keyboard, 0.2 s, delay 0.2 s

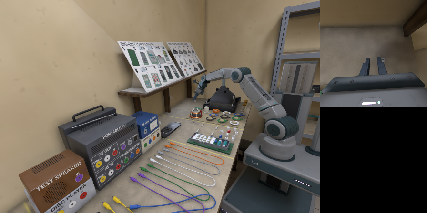R 300 427 1366, -38 86 35, 56 -9 82, 21. Base. Camera 479, -3 33 94, 100 9 0

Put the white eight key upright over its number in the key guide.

> d1 f2 w7 e1 j1
